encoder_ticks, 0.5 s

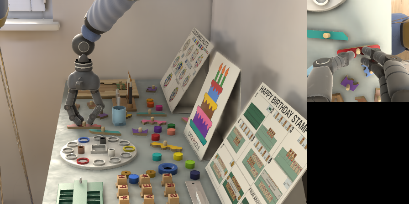R joints 78 38 -121 130 -65 -32 19, 423 -170 32, 0 -1 -100, -93 36 0, 16, tips 0 -20 176, 15 19 178, -15 18 178. Torso joints 826. Camera 292 -1867 648, 21 93 -31, 98 -21 2
2933,2476,667,3529,1307,1685,2269,16,0,-20,176,15,19,178,-15,18,178,826

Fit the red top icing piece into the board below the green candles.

2933,2476,667,3529,1307,1685,2269,1,0,-11,176,15,11,178,-15,10,178,826
